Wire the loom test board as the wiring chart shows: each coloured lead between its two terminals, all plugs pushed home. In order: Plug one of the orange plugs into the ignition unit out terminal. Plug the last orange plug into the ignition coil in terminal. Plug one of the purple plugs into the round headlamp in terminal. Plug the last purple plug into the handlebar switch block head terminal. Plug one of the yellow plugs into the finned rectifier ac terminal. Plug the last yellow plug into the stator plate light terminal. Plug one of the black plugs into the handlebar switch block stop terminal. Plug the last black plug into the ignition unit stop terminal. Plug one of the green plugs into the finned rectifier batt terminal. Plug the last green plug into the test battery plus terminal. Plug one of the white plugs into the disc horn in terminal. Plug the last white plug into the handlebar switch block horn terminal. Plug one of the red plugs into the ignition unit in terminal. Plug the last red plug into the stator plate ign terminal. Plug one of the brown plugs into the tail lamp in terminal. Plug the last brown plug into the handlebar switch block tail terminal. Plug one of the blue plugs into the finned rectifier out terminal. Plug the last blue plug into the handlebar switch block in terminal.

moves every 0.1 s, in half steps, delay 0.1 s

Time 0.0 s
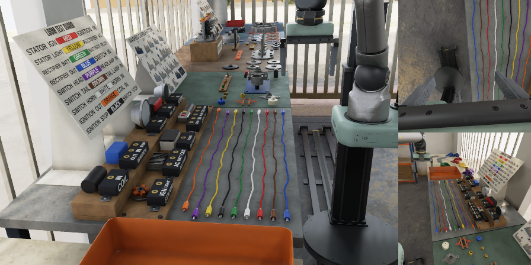C523 R564571504500600500402500518110e623515573

hold
B502500496
B507500487
B514500475
B522501463
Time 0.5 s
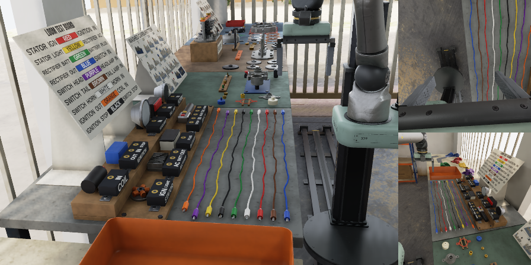C523 R559571504500600500402500522110e621515571

B529501452
B534502443
B538505435
B542507429
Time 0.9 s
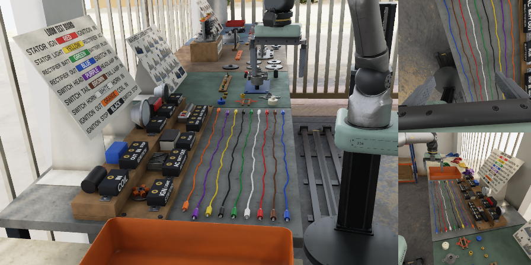C523 R540571507500600500408500538110e612515562

B543509426
B543512425
B542515426
B539516430
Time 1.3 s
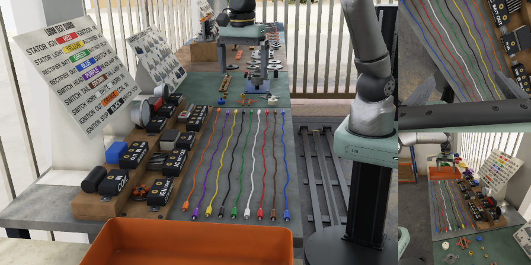C523 R518571514500600500419500559110e601515551

B534516436
B529516442
B524515452
B518512462
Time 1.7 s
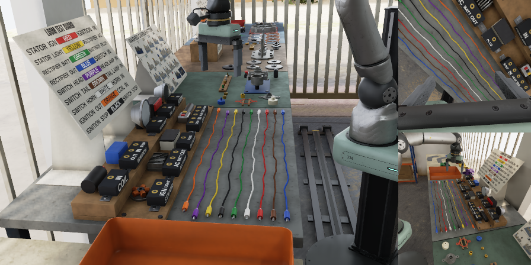C523 R507571523500600500431500572110e594515544

B512508474
B506505486
hold
hold
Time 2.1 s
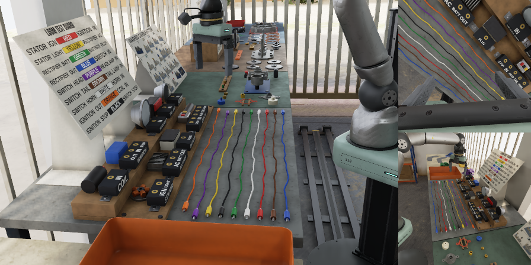C523 R504571526500600500435500576110e593515542

hold
hold
hold
hold
R499504492502508498460
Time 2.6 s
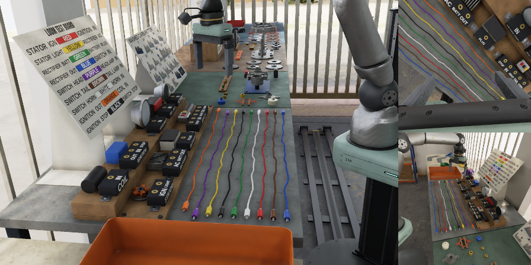C523 R504571526500600500435500576110e593515543

R496508482505518494460
R492512473505526492460
R491516469505530492460
R493518467505534490467
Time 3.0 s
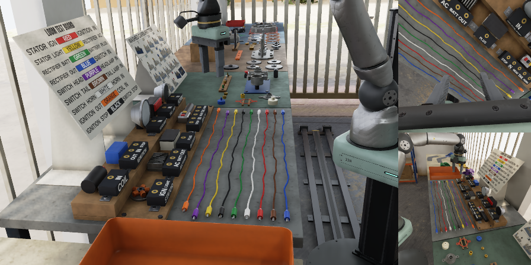C523 R503573521505600503447500585037e588518539

R491518465505534488500
R491516465505534488500
R491518465505534488500
R491518465503534488500
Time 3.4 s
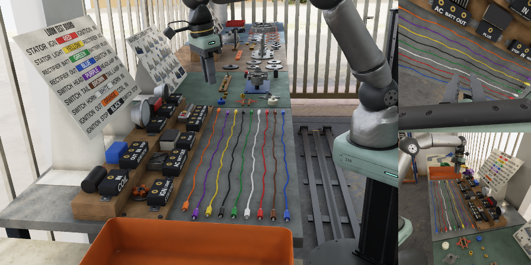C523 R501577514514599504471500596019e579524533

R491518465501534488500
R491518465501534488500
R489518465501534490500
R489520465499534490500
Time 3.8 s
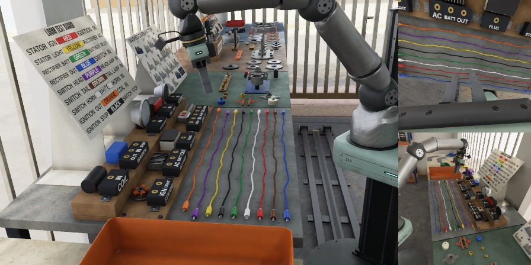C523 R499580506524597501497500600019e571531529

R491520465497536488500
R491520465497536488500
R491520465497534488500
R491520465497534488500
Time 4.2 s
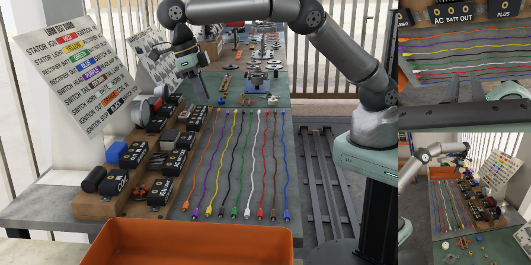C523 R497585498531595492524500597019e564539527

R489520467495534489500
R489520467495534489500
R491520467495534489500
R489522465493534491500
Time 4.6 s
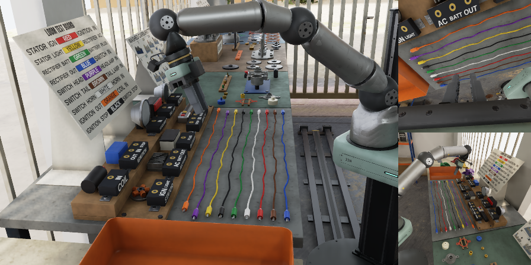C523 R494589491536591481549499587019e560544526

R489522467491534491500
R489524467491536491500
R489524467493536491500
R489522467491534491500
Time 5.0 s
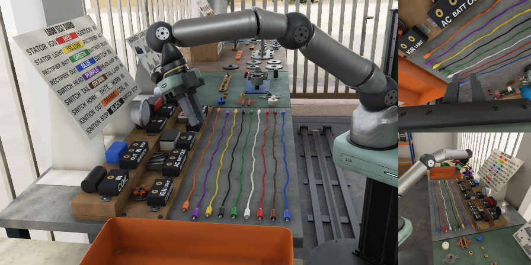C523 R492594483535587466570500571019e559545527

R487524467491534493500
R489524467490534495500
R491524465488534495500
R489528469488534495500
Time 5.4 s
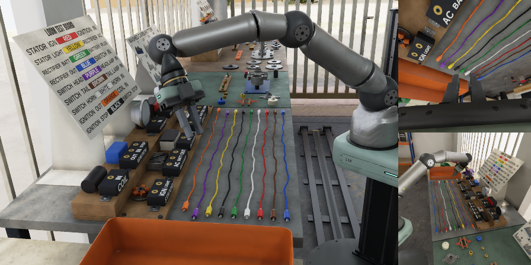C523 R490600475529582451586500550019e560544527

R489530469488536495500
R491530469488536497500
R491532469490534497500
R489534471490534499500
